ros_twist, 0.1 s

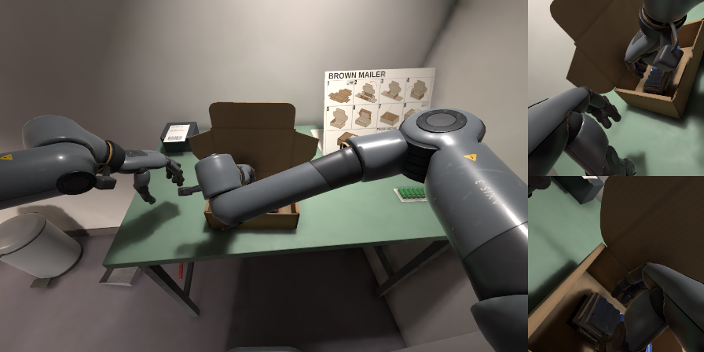R 514 61 54, 4 -17 -98, 100 -4 5, 59, tips 17 8 124, 27 84 125, 6 84 125, -16 84 120. L 475 247 123, 0 0 -100, -82 57 0, 59, tips 17 -9 123, 27 -84 125, 6 -85 125, -16 -84 121. Base. Head -1 45. Camera 132 -1 507, 71 -1 -70, -1 -100 0

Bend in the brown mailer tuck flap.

right_twist: {linear: {x: 0.000, y: 0.001, z: 0.009}, angular: {x: 0.00, y: 0.00, z: 0.00}}
right_gripper: {position: 0.058}
right_thumb: {thumb_x: 0.000, thumb_y: 0.000, thumb_z: 0.000}
right_index: {index_x: 0.000, index_y: 0.000, index_z: 0.000}
right_middle: {middle_x: 0.000, middle_y: 0.000, middle_z: 0.000}
right_ring: {ring_x: 0.000, ring_y: 0.000, ring_z: 0.000}
left_twist: {linear: {x: 0.001, y: 0.002, z: 0.009}, angular: {x: 0.00, y: 0.00, z: 0.00}}
left_gripper: {position: 0.058}
left_thumb: {thumb_x: 0.000, thumb_y: 0.000, thumb_z: 0.000}
left_index: {index_x: 0.000, index_y: 0.000, index_z: 0.000}
left_middle: {middle_x: 0.000, middle_y: 0.000, middle_z: 0.000}
left_ring: {ring_x: 0.000, ring_y: 0.000, ring_z: 0.000}
cmd_vel: {linear: {x: 0.000, y: 0.000}, angular: {z: 0.00}}
head: {pan: 0.00, tilt: 0.00}
